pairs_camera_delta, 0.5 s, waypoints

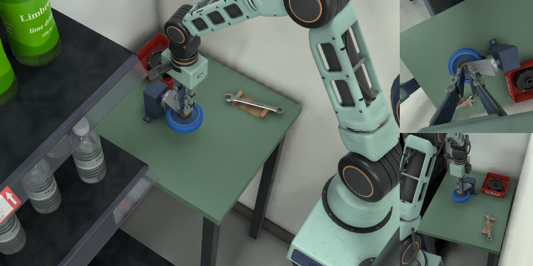R -38 -73 1453, -2 56 83, -75 -56 36, 11. Camera 1287, 2 -56 -83

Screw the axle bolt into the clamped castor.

position x=-3 y=+1 z=-1 rotation rx=-1.3 ry=+36.1 rz=+52.8 grip=-4
